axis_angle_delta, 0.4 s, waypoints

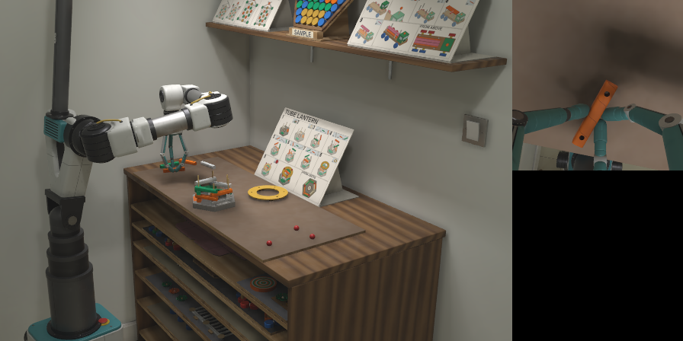R 467 17 63, 0 0 -100, -40 -92 0, 11, tips 0 -17 200, 8 7 199, -5 7 199. Base. Camera -819 -2055 863, 60 73 -32, 77 -63 0

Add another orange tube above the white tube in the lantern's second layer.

position: 0.8 -7.4 3.9; rotation: -0.02 0.00 1.00 19.3; gripper: 0.1; thumb: 0.0 0.7 -0.2; index: 0.0 -0.3 -0.1; middle: 0.1 -0.7 -0.1
base: 0.0 0.0 0.0
